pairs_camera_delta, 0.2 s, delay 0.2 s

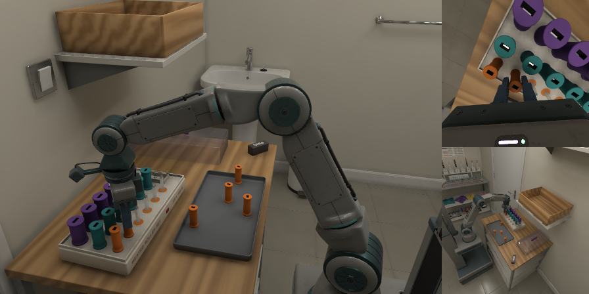R -226 173 817, -1 89 46, -40 -43 81, 24. Base. Camera 1450, 1 -89 -46

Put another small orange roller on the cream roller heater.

position x=+0 y=-1 z=-1 rotation rx=+0.1 ry=+0.0 rz=+0.0 grip=+15
